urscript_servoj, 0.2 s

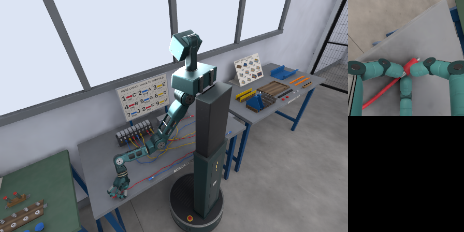R joints -71 33 61 35 -86 45, 201 564 7, 14 55 -83, 94 18 28, 12, tips 0 -13 136, 14 8 137, -12 7 137. Torso joints 718. Base. Camera -491 653 1030, 57 -55 -62, -73 -68 -8
servoj([-1.2407, 0.5701, 1.0722, 0.6061, -1.5043, 0.7925])
rq_move(234)
set_thumb([0.000, -0.013, 0.136])
set_index([0.014, 0.008, 0.137])
set_middle([-0.012, 0.007, 0.137])
set_torso([0.718])
set_base([0.000, 0.000, 0.0000])

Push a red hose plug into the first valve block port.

servoj([-1.2399, 0.5708, 1.0608, 0.6071, -1.5000, 0.7885])
rq_move(243)
set_thumb([0.000, -0.012, 0.136])
set_middle([-0.007, 0.004, 0.137])
set_base([0.000, 0.000, -0.0004])
